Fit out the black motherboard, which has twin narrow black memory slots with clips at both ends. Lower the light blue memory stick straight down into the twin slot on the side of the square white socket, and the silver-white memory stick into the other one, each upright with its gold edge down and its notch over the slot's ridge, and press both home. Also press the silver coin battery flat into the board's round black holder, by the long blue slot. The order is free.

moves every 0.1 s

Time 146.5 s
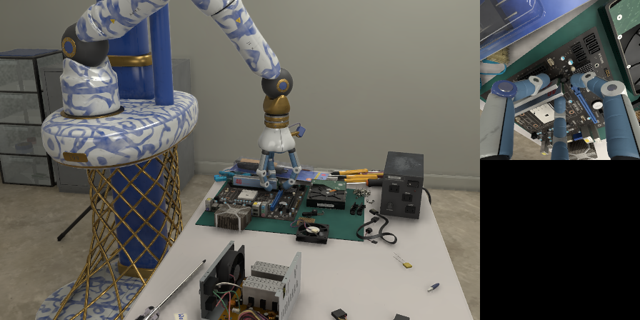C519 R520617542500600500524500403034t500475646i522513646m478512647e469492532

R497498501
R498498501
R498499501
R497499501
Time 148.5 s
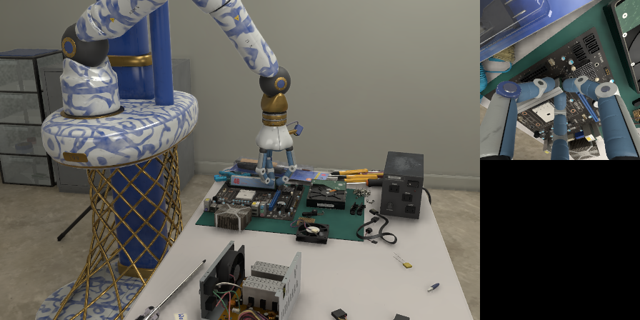C519 R519616543500600500524500403011t500484643i511506642m490506642e468491532

R501499500t500504498i496498498m505496497
Rt500507498i494497498m508495496
Rt500507498m508495496
Rt500507498i494497498m508495496
Rt500505498i496498498m507495496
hold
Rt500506498i495497498
Rm508494496
Rt500508497i494497497m509493495
Ri493496497m510493495
Ri493496496m510493494
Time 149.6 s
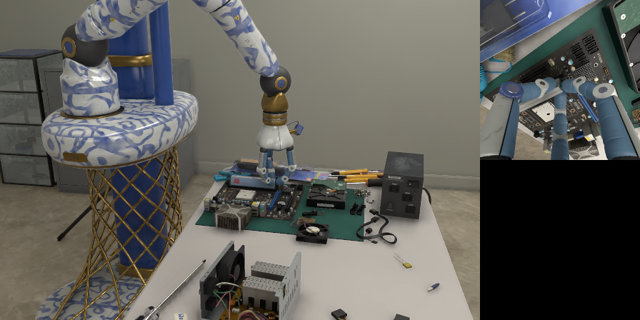C519 R519616543500600500524500403009t500485645i510506643m491506643e468491532

Rt500506497i494497497m508494495
Rt500502499i498499499m503498498
Rt500499500i501500500m499500500
Rt500499500i501501500m499501500
Rt500498500i502501500m498501500
Rt500498500i502502500m498501500
Rt500495500i505503500m494503500
Rt500494501i507504502m492504502
Rt500495501i508504502m492504502
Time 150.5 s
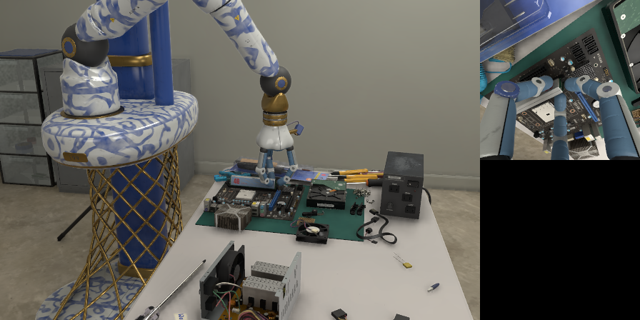C519 R519616543500600500524500403021t500479645i515509644m485509644e468491532

Rt500497502i506503503m494503503
Rt500498501i504502502
R500499500
R500498500t500499500
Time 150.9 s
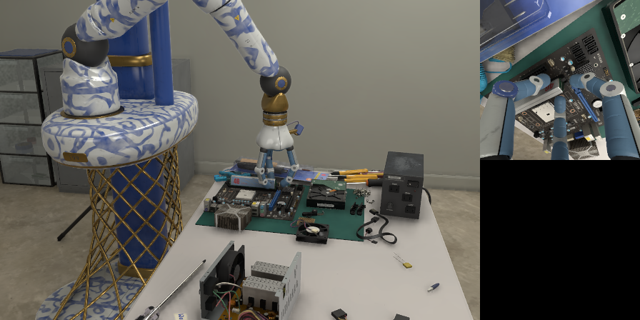C519 R519616543500600500524500403032t500476647i520512646m479512646e468491532

R500496500i501500500
R500492500
R499482500500499500500e491490497
R498475501500497500500e488486497
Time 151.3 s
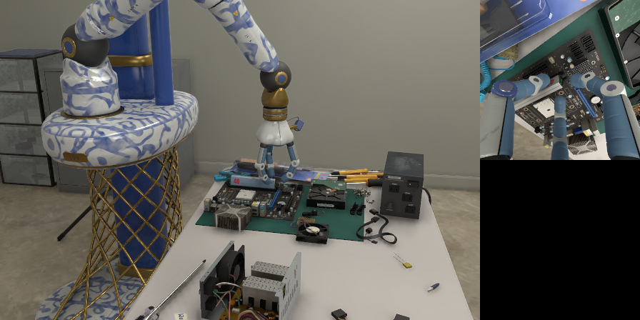C519 R519612543500600500524500403033t500475647i521512646m479512647e466488532

R494478502500493500500e488486498
R490486503500489501500
R488492503500486501500
R486496503500484500500
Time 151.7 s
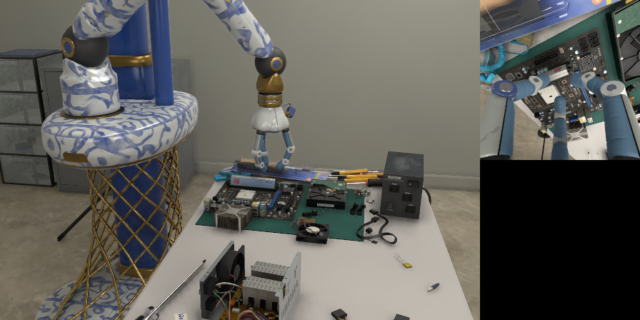C519 R515605544500600499539499408033t500475647i521512646m479512647e462483531

R485497504500482500500
R485497504500482501500
R485497505500483501500
R485498504500483500500
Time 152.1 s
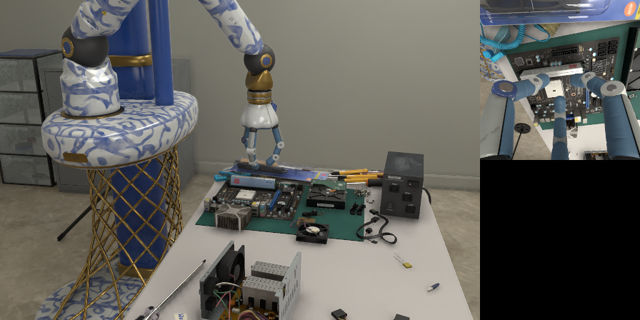C519 R510603546500600499559499419033t500475647i521512646m479512647e458479530

R485499504501482500500
R484500505501482501500
R483501504500483501500
R482503505500483500500
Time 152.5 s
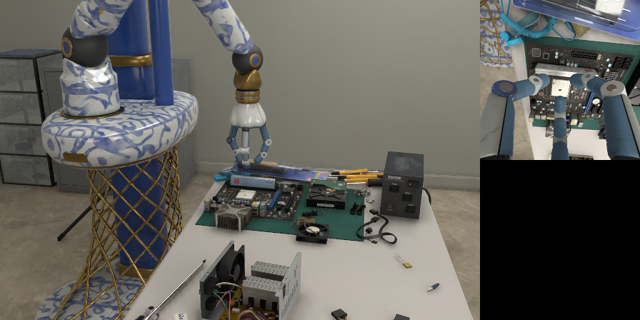C519 R503603548500600500578500438033t500475647i521512646m479512647e455477529

R482504505500483500500e495498496
R482503505500483501500
R482503505500482501500
R483503505500483500500
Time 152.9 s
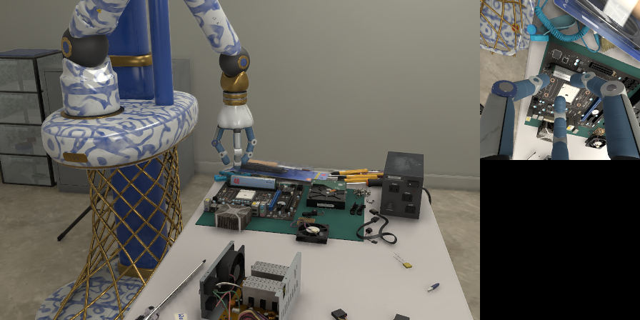C519 R494605550500600499593500464033t500475647i521512646m479512647e453476528

R490502503500490500500
R497501501
hold
hold
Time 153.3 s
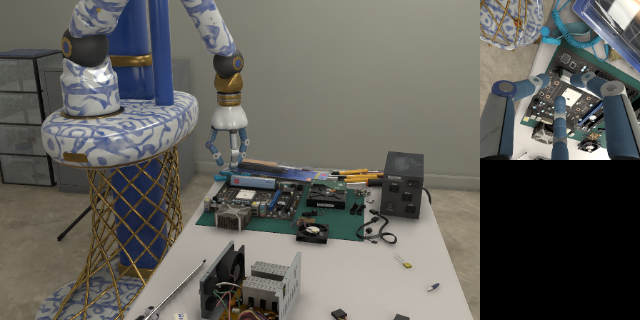C519 R491606551500600499596500473033t500475647i521512646m479512647e452475528

R499509499
R499519499501499500500
R499522499
R498520499500499500500
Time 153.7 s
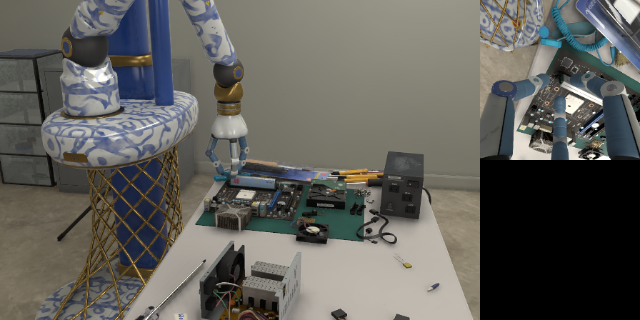C519 R491611551500600500596501473033t500475647i521512646m479512647e456480528

R498516499
R499513499t500503500i498499500m502499500
R501507499t500503499i497498499m504498499
R502502500t500506498i492496497m508495497
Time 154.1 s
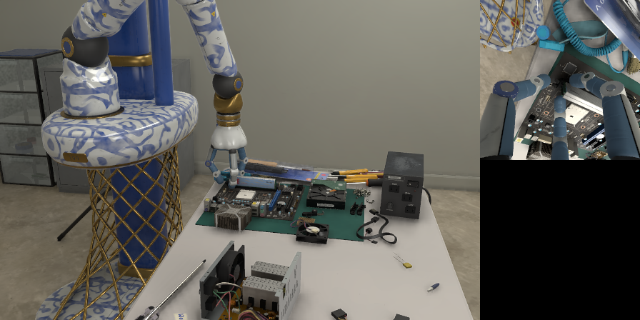C519 R490618550499600500597501474031t500476647i521512646m480512647e460483529

R502499499t500504500i497498500m503498500
R502499499t500501500i499499500m502499500
R502499499t500504498i495497498m505497498
R502499500t500507497i492496496m507496496
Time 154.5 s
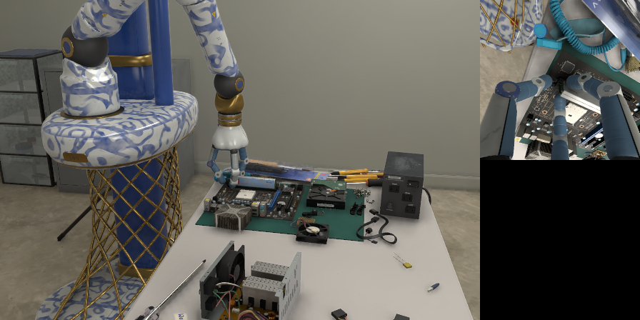C519 R491618550499600500597501474023t500479646i517509645m485509646e460483528

R502500500t500505498i495498498m504498498
R502500499t500504499i495498498m503498499
R502500499t500504499i494497498m503498499
Rt500505498i493497497
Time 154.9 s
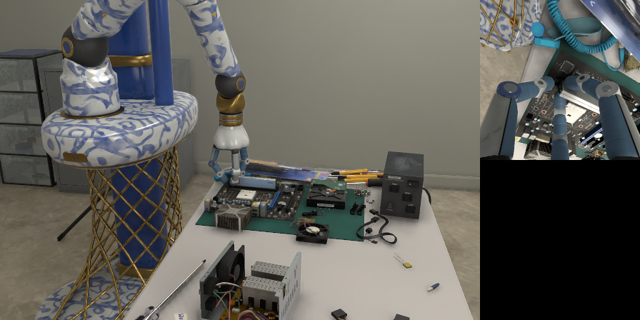C519 R492618550499600500597501474015t500482645i515507645m489506643e460484528

Rt500506498i491496496m505498498
R499501500t500505498i493497497m504498498
R498501500t500501499i498499499m501500499
R498500500t500499500i501500500m499500500
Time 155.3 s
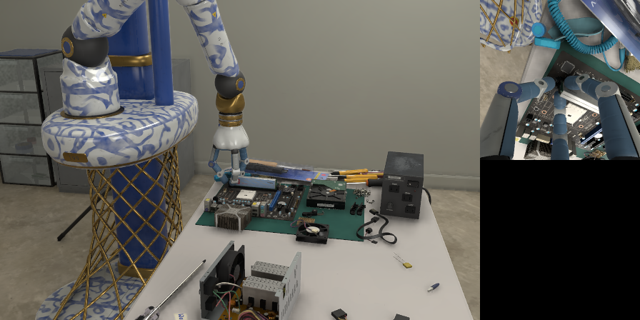C519 R492618550499600500597501474014t500483644i515507645m490506643e460483528

R498497500t500498500i501500500m498500500
R498493501m499500500
R499485501t500498500m499501500
R501480500t500495501i503502500m496502501
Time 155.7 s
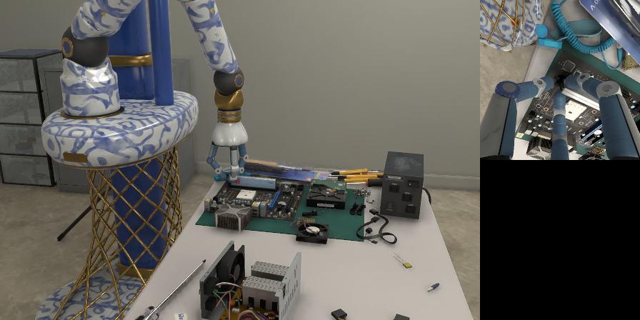C519 R491614550500600500597500474017t500481645i516508645m489506643e458481528

R501486499t500494501i505504501m491505502
R500495500t500494501i506505501m491506502
Rt500496501m492505502
Rt500497501
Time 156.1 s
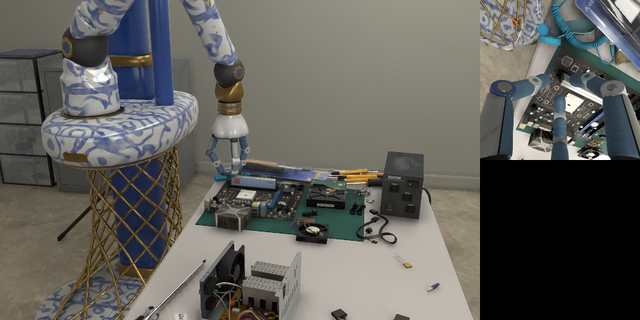C519 R492611550500600500597500474031t500475646i521511646m481511645e456479528

R500502500t500500501i500501501m498501502
R499509500501504500500t500502499i496498499m503498499
R499515501501508499500t500501500i499500500m500500501e509508502
R499516501500507499500e511508504
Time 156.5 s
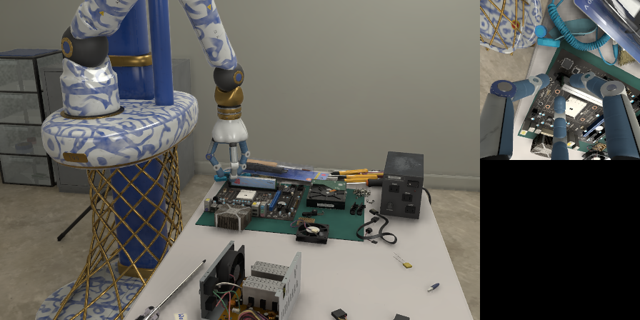C519 R491614550500600501595500468032t500475646i520512646m480511646e458481528

R499513501500504500500t500501501i499500501m501500501
R500507500500502500500t500501500i499499500m502499499
R502502499t500505498i493496498m508496497
R502499500t500504500i497498500m504498500
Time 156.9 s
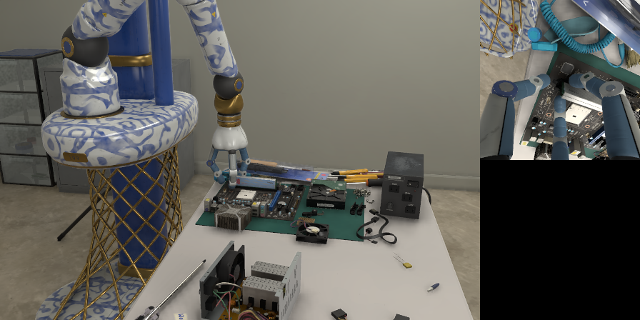C519 R491618550500600501594500465029t500477646i519511646m481511646e461483529

R502499500i497498501
R502499500t500497501i498499501m501499501
R502499500i497498500m503498500
R502500499t500503499i498499499m502499499
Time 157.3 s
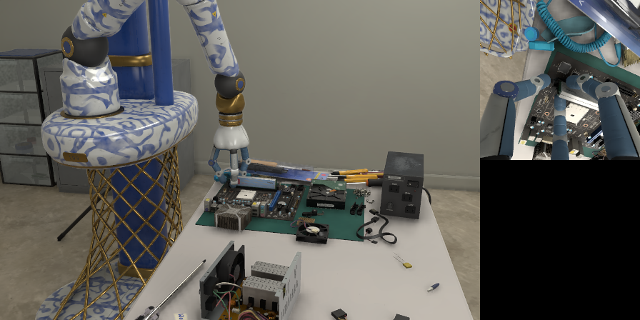C519 R492618550500600501594500465024t500476647i516509646m484509646e461483529

R502500499t500509498i494497497m506496497
Rt500510497i493497496m506496496
Ri493496496m506497497
R500501500t500507497i492496496m506497497
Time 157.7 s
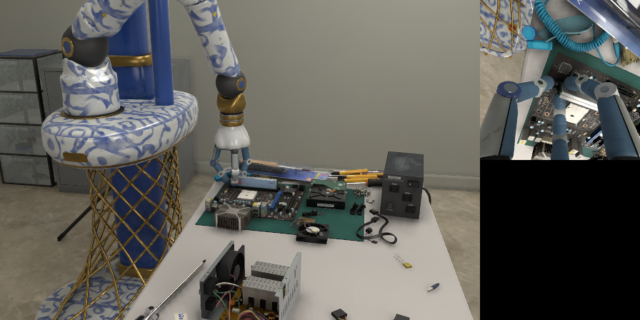C519 R493618550500600501594500465015t500483645i514507645m488506644e461483528

R498500500
R498499500t500502499i496498498m503499499
R498497500t500497501i502501500m497502501
R498492500t500495502i505503501m493504502
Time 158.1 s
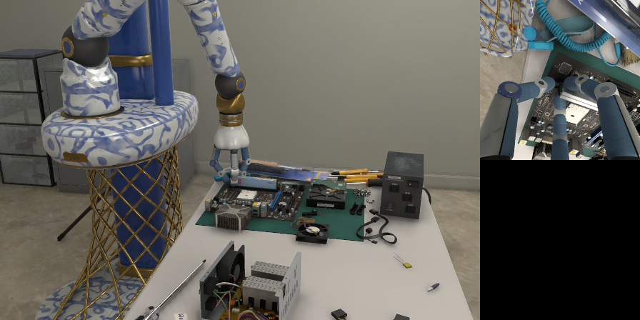C519 R492617550500600501594500465015t500483645i514507645m488507645e460483529

R498488500t500494502i505504502m493504502
R498485500i505504502
R500483501t500498501i502502501
R500489501
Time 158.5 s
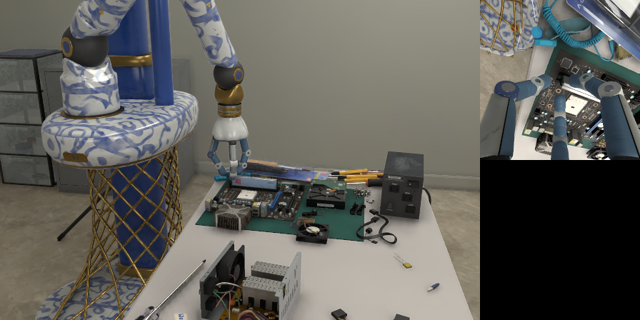C519 R492612550500600501594500465028t500478646i519511647m481510646e456479528

hold
R500500500
hold
R501500500t500504500i497498500m502499500
R506500499504498499500t500506500i495497500m504498500
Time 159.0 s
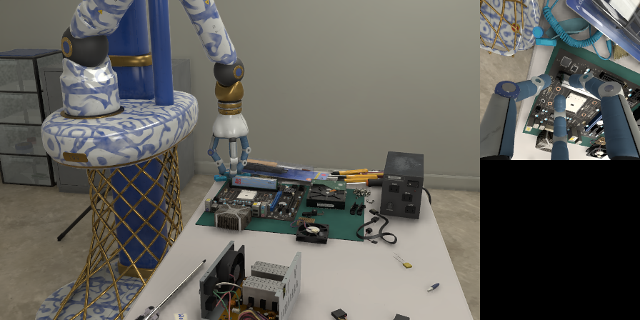C519 R492610550500600501594500465028t500478647i519511647m481511646e456478528

R510500497508497497500t500506500
R512499495510496497500t500506500i495497500m504498500
R513499496510496497500t500506500i495497500m504498500
R513500496509496497500t500506499i495497499m504498500
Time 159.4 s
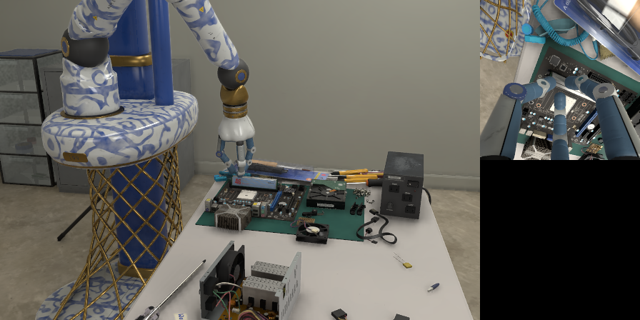C519 R497610549504599514595501470015t500486647i513508647m486508647e451484517

R511501496509497497500t500506499i495497499m504498500
R507503498506498498500t500506500i495497500m504497500
R504505499503499499500m504497500
R502504500501499499500t500505500i496498500m504497500
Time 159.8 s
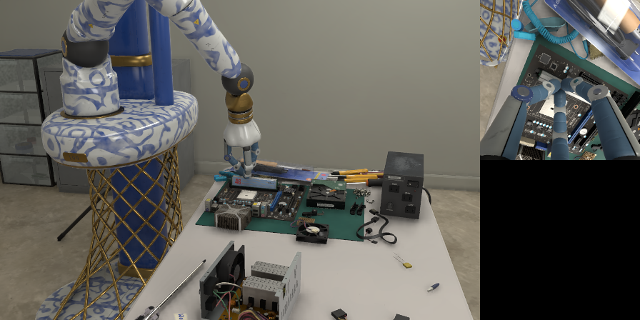C519 R501611548506597523596500473002t500493647i508505647m490505646e449490509

R500504500i495497499m504498500
R499505501i496497499m504499500
R499506501m504498500
Rm505498500
R499506500t500505497i494496496m504499498
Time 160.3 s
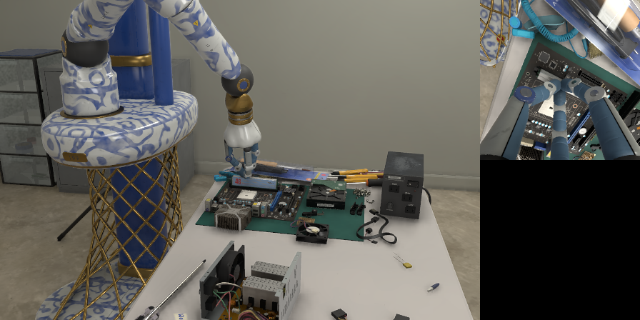C519 R501611548507597523597499474000t500493648i507505648m492504647e449490509

R499507499t500510495i488492492m510495494
Rt500515492i482489488m515492490
R499506499t500515492i482488488m516491490
Rm516491490
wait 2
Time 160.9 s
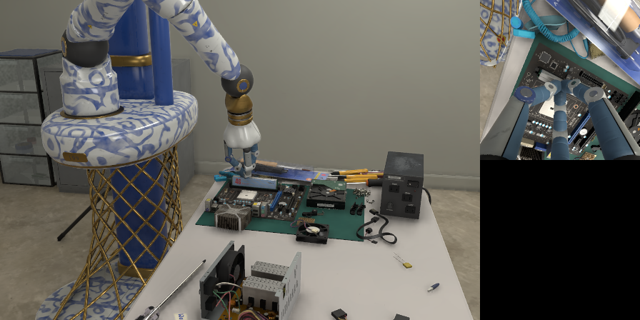C519 R501611548506597523597500474000t500495647i505504647m493504646e448491508

hold
R500505498
R499505497
R499505497
Ri483488487
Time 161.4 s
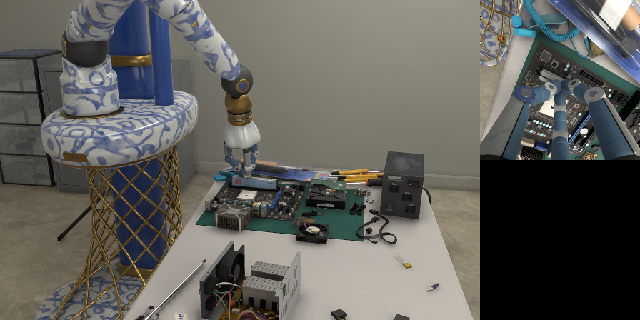C519 R501611547506597523597500474000t500495646i505505647m493504646e448491508

hold
R500505499
hold
hold
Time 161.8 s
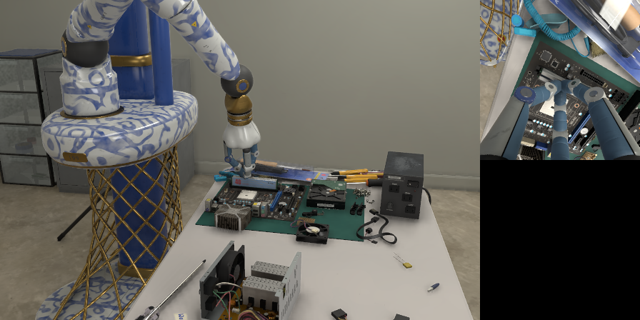C519 R500611547506597523597500474000t500495646i505505647m493504646e448491508

R500502499
R500499500
R500496500
R500491500t500514492i483489488m515491490
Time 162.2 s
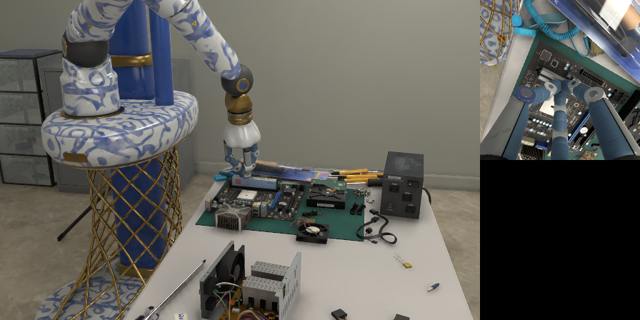C519 R501611547506597523597500474000t500495647i505504647m493504646e447490508

R500482500t500505495i491493492m508496494e489492498
R500473501500501499500t500489499i507502498m494504499
R499468500500501497500t500481500i518509500m484510501
R499467501500501495500t500482501i518510501m483510502
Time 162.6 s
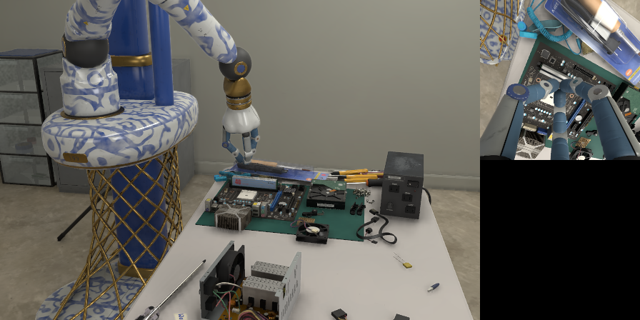C519 R501600547509597523596498473009t500486646i510506645m489506645e441484509

R500466500499501494500t500486501
R500466500499502493500
R499466501499502493500
R499468500500502493500
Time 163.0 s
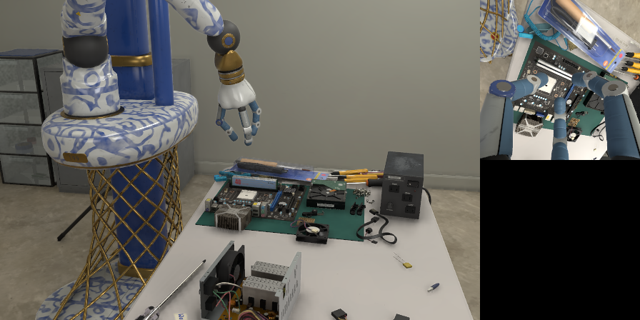C519 R501585547519596520595487471039t500472647i524514647m476514647e430473513

R500480500500501496500
hold
hold
hold
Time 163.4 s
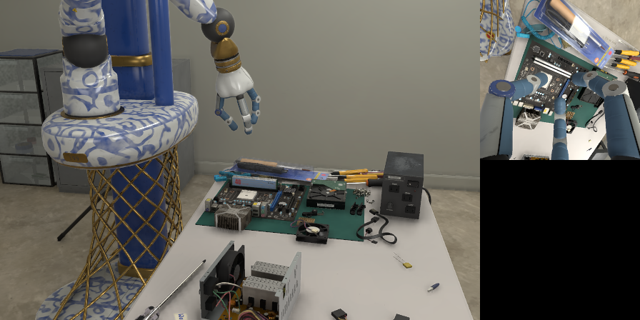C519 R501580547523595520594484470040t500472647i524514647m476514647e426470515

hold
hold
hold
hold
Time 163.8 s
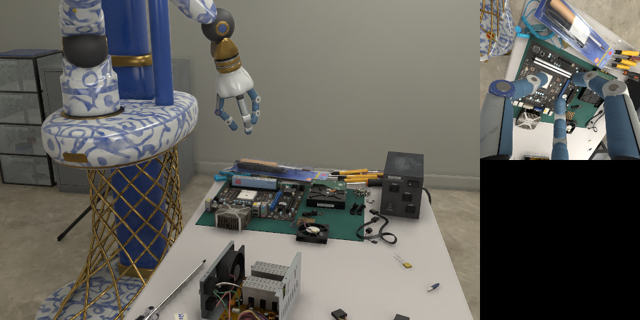C519 R501580547523595520594484470040t500472647i524514647m476514647e426470515

hold
hold
hold
hold
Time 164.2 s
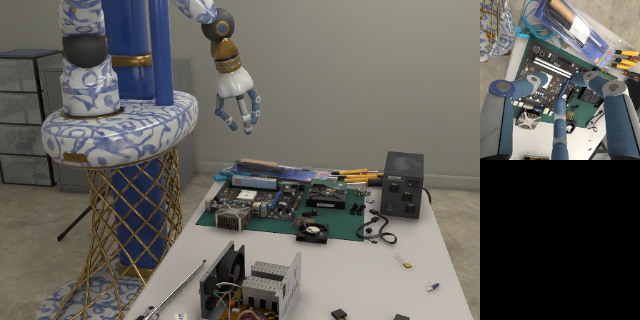C519 R501580547523595520594484470040t500472647i524514647m476514647e426470515

done
